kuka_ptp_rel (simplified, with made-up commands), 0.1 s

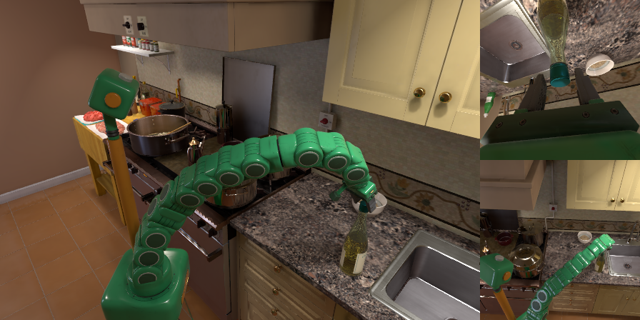R joints -16 12 12 9 -2 27 -36, 831 39 317, 42 27 -87, -54 84 0, 50. Camera 441 -810 928, -4 88 -47, 100 4 -1

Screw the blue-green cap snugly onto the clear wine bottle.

PTP_REL {A1 1.06, A2 0.83, A3 -0.18, A4 -1.13, A5 3.30, A6 1.59, A7 -6.18}
